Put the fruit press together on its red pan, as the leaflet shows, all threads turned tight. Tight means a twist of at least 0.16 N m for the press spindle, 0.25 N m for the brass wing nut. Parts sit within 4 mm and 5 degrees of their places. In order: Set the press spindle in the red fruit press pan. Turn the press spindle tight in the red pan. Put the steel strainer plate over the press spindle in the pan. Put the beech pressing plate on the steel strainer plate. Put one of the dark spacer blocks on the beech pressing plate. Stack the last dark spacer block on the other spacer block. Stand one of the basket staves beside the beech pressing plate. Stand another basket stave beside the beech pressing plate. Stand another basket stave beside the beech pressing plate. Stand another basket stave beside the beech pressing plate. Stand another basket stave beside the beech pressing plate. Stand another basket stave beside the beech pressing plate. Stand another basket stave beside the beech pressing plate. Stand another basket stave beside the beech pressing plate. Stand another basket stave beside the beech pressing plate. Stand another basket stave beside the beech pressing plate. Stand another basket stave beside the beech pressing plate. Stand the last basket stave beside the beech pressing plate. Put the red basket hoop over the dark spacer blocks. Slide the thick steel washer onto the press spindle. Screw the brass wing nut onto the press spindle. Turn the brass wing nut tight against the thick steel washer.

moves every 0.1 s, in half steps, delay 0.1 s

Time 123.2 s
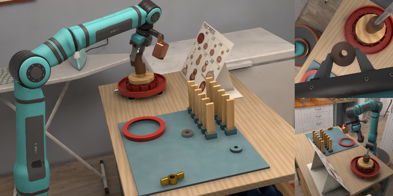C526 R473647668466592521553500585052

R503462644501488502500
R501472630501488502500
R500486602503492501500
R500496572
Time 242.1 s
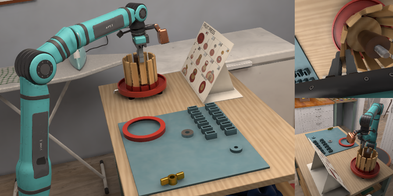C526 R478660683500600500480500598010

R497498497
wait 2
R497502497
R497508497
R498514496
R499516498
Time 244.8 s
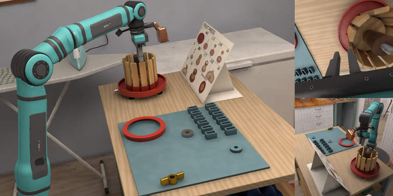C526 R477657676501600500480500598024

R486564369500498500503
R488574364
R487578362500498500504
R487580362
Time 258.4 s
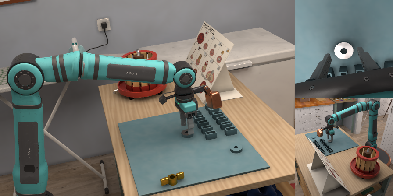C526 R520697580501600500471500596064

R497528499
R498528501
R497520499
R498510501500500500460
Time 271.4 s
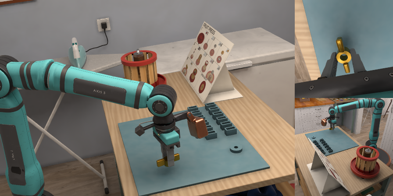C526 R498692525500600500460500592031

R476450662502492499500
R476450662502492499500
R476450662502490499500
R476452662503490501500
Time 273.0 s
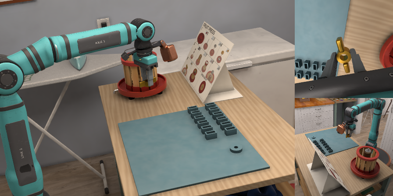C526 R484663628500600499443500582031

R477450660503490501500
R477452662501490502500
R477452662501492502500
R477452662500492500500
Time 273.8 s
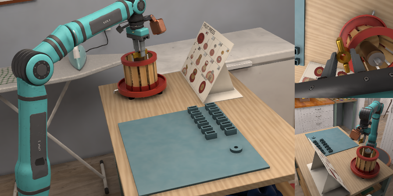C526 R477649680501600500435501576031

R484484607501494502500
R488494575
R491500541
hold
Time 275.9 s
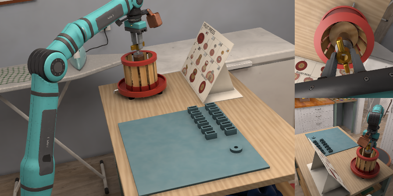C526 R474649702500600500432500574031

R498510496
R499512498
R499496498
R499496498
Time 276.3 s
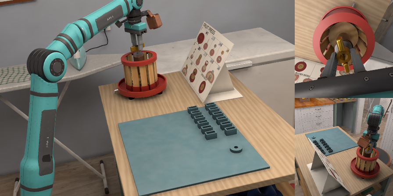C526 R474650702500600500432500574031

hold
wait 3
R500496496500546500500
R500496496500592500500
R500496496500630500500
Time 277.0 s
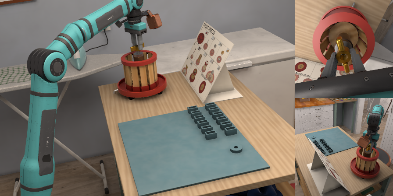C526 R474650702500600500435500576031

R500496496500644500500
R499496494500648500500
R498496494500650500500
R498496494500650500500
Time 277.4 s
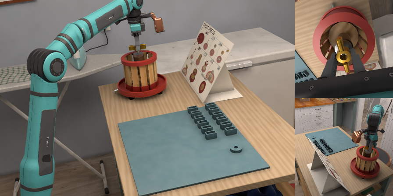C526 R474650701500600500503500600031

R498496494500650500500
R498496496498650501500
R497496497498652501500
R497496497498652501500
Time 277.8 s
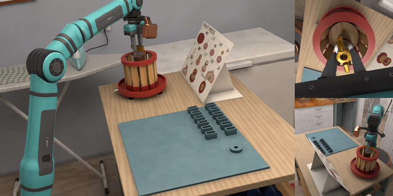C526 R474650701500600500576500565031

R497496497500652500500
R497496497500630500500
R497496497500586500500
hold
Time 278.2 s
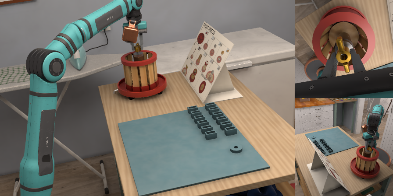C526 R474650701500600500599500488031

hold
hold
hold
R499498498500500500540
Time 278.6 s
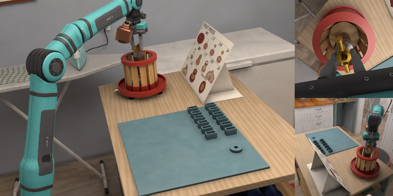C526 R474650701500600500596500471031

R499498498500500500540
R499498498500500500540
R499498498500500500533
hold
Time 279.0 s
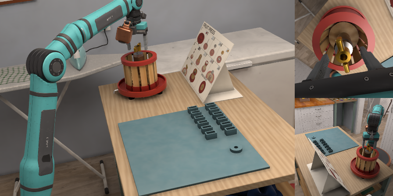C526 R474650701500600500596500471075

R497496497
R496496495
R485494485500490500500
R472494471500478500500
R451492462500468500500
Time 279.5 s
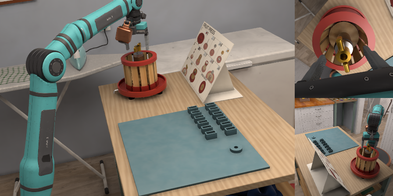C526 R473650701500600500596500471089

R433490459500462500500
R425492467500462500500
R427494477500462500500
R436496492500462500500
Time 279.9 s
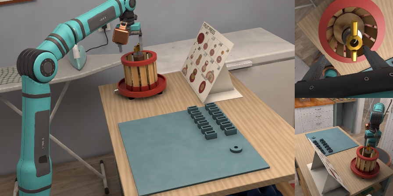C526 R465649695500600500600500490089

R443496509500462500500
R456498525500462500500
R472498536500462500500
R494498542500460500500
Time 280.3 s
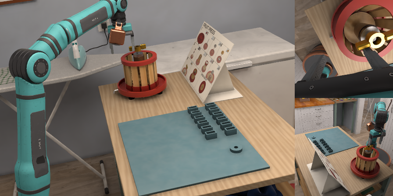C526 R456649695500600500599500511090

R514498542500460500500
R535500535500460500500
R551500524500462500500
R562500504500462500500
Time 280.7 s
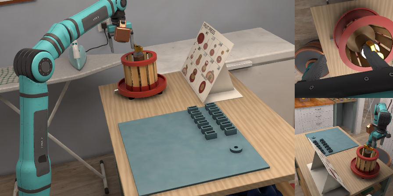C526 R456649702500600500595500533089

R568498486500462500500
R565498464502462499500
R558498447502462499500
R543498432502462499500
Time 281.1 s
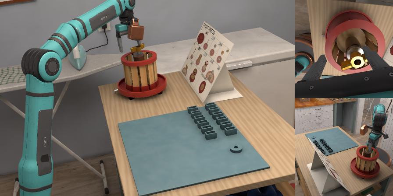C526 R467650702500600499585501552089

R528498423500462500500
R507498423500462500500
R488498427499462498500
R470496441499462498500
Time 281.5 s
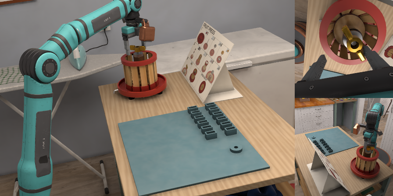C526 R472650691499600500572500569090

R457496455499462498500
R451498477500462500500
R448498496500462500500
R458498518500462500500
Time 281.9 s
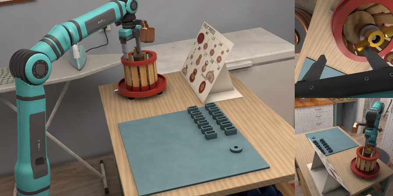C526 R467650683500600500556500583090

R468498533500462500500
R487498547500462500500
R506500554500462500500
R527500554500462500500
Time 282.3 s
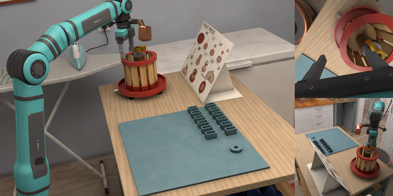C526 R462650687500600500537500593089

R546500548500462500500
R562498534500462500500
R573498519502462499500
R577498498502462499500
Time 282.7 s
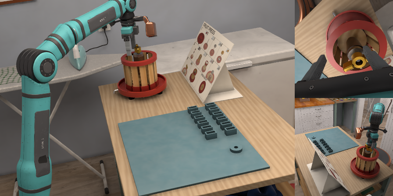C526 R468651696500600499516501599089

R576498479502462499500
R563498460500462500500
R552498448500462500500
R531498439500462500500
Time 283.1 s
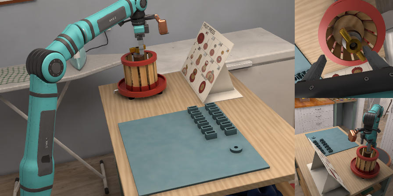C526 R480651694500600500495500600090

R513498438502462499500
R491498443502462499500
R474496454500462500500
R459498474499462498500
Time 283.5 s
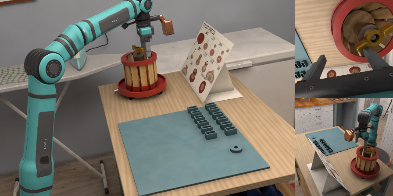C526 R484651685500600500473500596090

R451498493499462498500
R452498514500462500500
R458498533500462500500
R472498551500462500500
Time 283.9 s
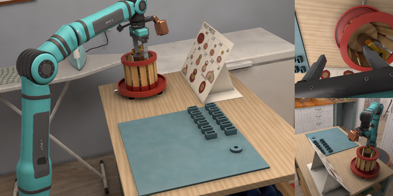C526 R477651683500600500454500589089

R484500564500462500500
R504500570500462500500
R523498569501462502500
R542500563501462502500
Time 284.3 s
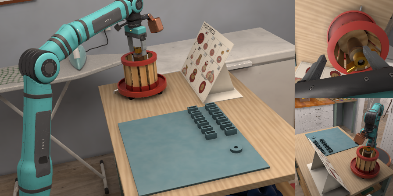C526 R474651692500600500436501577089

R556500550501462502500
R568500532502462499500
R571498513502462499500
R567498493502462499500
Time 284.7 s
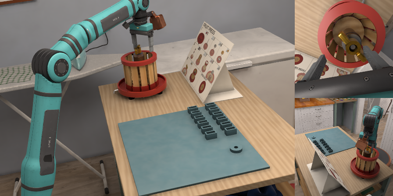C526 R482652701499600500421500561090

R557496476500462500500
R542498460500462500500
R523498451500462500500
R499498451502462499500
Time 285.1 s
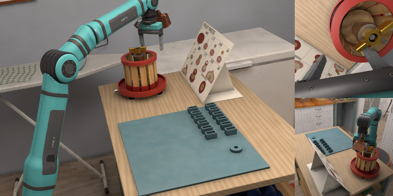C526 R492652700499600500410500543090

R479496455499462498500
R461496469499462498500
R449498483499462498500
R441498504500462500500
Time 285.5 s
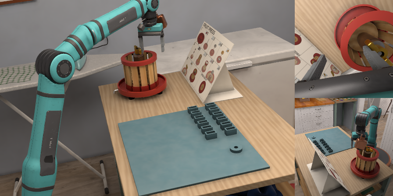C526 R491652693500600500403500523089

R438498522500462500500
R444498543501462502500
R453498559501462502500
R471500571501460502500
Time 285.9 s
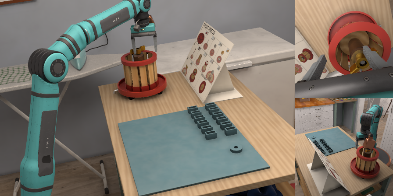C526 R483652694500600500400500505089

R486500575500462500500
R501498569500462500500
R508498555500464500500
R502498525500472500500
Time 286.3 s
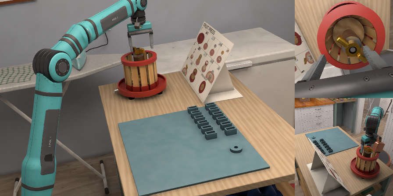C526 R479652706500600500402500480089

R489498494
R476498464
R467498449
R470500450
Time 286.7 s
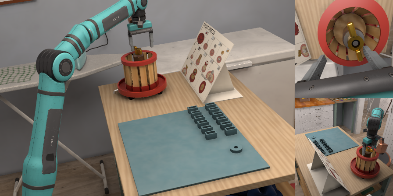C526 R478653709500600499405500468089

R475500461
R485500474
hold
hold
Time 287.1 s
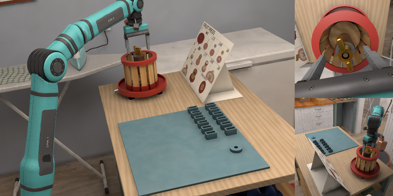C526 R474653702500600499405500468089

hold
hold
R497496497502500499460
R497496497502500499460
R497496497500500500460
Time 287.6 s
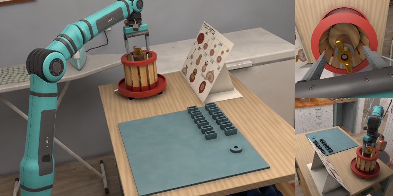C526 R474653701500600500405500468088

R497498499500500500460
R499498498500500500460
R499498498500500500469
hold
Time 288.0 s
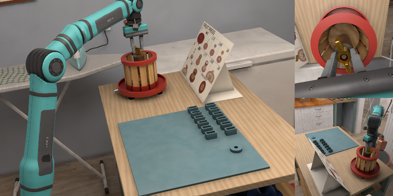C526 R474653701500600500405500468031

hold
R499498498500502500500
R499498498500508500500
R499498498500530500500
R499498498500564500500
R499498498500598500500
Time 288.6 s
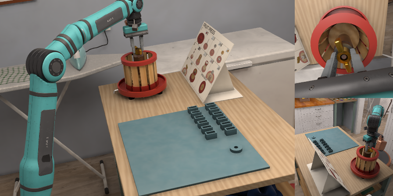C526 R474653701500600500403500476031

R499498498500618500500
R500498500500626500500
R500498500500628500500
R500498500500620500500
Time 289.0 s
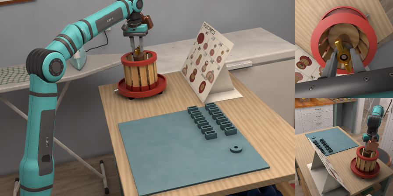C526 R474653701500600500407500537031

R500498500502606499500
R502498499502588499500
R501498497501570497500
R501498497499556498500
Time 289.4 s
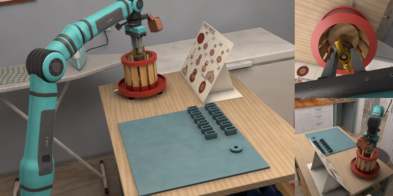C526 R474653701499600500442500582031

R501498497499546498500
R501498497500534500500
R499498498500522500500
hold
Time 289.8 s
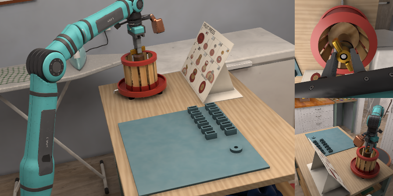C526 R474653701500600500464500593030

hold
hold
hold
R498498496500512500500
R498498496500524500500
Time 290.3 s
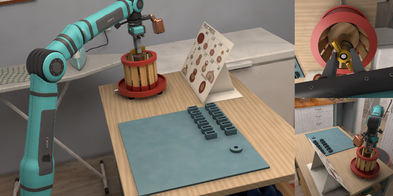C526 R474653701500600500467500594030

R498498496500536500500
R498498496499536498500
R498498496499528498500
hold
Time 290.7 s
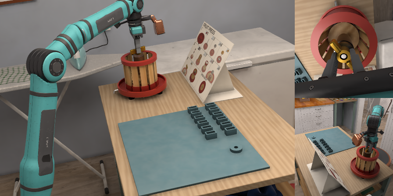C526 R474653701500600500484500599029

hold
hold
hold
R498498496499514498500
R498498496499522498500
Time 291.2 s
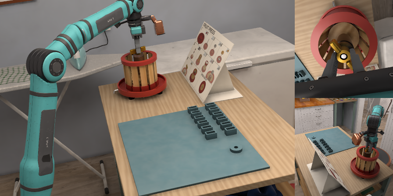C526 R474653701500600500488500599029

R498498496499522498500
hold
hold
hold
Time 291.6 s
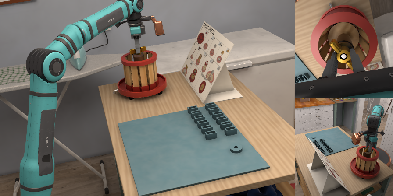C526 R474653701500600500497500600029

hold
R499498498500504500519
hold
hold
hold
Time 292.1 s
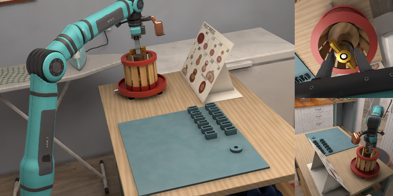C526 R474654701499600500498500600048

R497488497
R497474497
R497450497
R496424495
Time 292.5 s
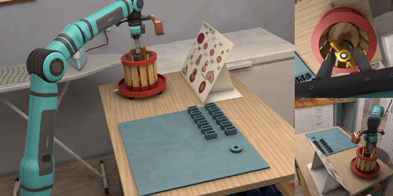C526 R474652701500600500499500600048

R487410486500500500511
R475408467
R459414446500500500520
R449424431
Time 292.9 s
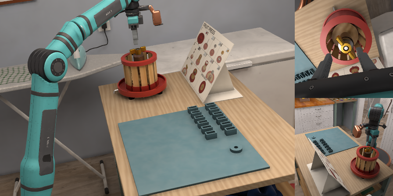C526 R472639699500600500499500600069

R447440431500500500506
R456456443
R471472462
R484484478
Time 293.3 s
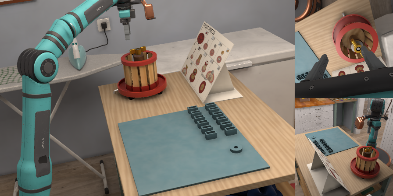C526 R465629689500600500499500600080

hold
R496496495
hold
hold
